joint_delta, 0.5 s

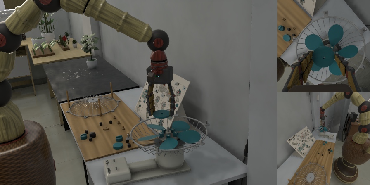R joints 20 23 22 78 1 58 -69, 640 -220 970, -1 2 -100, 75 -66 -2, 69. Torso joints 169. Base. Camera 207 -1337 1476, 28 90 -33, 94 -32 -8

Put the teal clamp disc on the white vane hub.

R519544506471495474484491 B500500500
